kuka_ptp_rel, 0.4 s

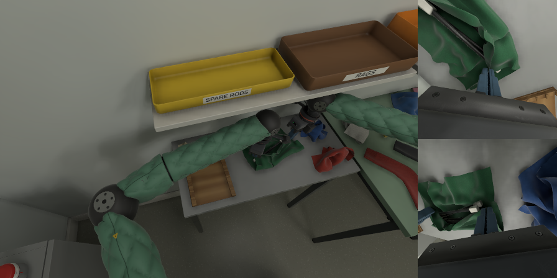R joints 86 49 -85 101 99 -84 34, 783 -205 31, -7 23 -97, 29 -92 -25, 2. L joints 89 25 -88 101 89 -91 -51, 745 -35 28, 0 0 -100, -80 60 0, 2. Torso joints 450. Base. Camera 417 211 748, 52 -9 -85, -21 -98 -3

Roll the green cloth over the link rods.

R: PTP_REL {A1 -0.31, A2 0.69, A3 0.88, A4 0.54, A5 0.76, A6 0.35, A7 -5.13}
R: GRIP(1.6)
L: PTP_REL {A1 0.34, A2 0.91, A3 0.31, A4 1.47, A5 -0.08, A6 1.33, A7 4.76}
L: GRIP(5.9)
SET_torso({t1 -1.0})
